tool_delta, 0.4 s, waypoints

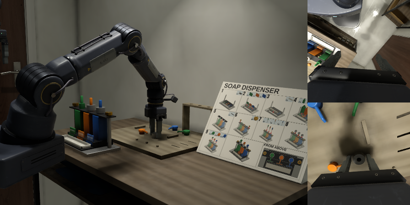R 10 377 1489, 0 100 0, 46 0 -89, 48. L -641 68 1445, 0 100 0, -93 0 37, 110. Base. Camera 1192, 0 16 99, 100 0 0

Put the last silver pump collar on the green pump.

R501500501500499500483 L500500500500500500500 B500500500
